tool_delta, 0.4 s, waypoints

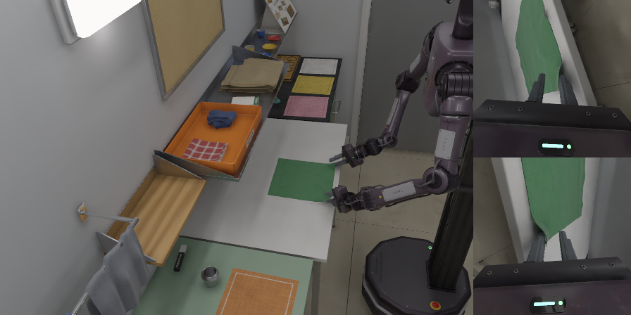R 373 1296 1656, -84 51 19, -50 -86 11, 24. L 307 1296 1404, -45 51 73, 27 86 -43, 24. Base. Camera 1324, -5 59 80, 100 8 0

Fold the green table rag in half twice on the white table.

R500495464 L500505465500500500500 B500500500
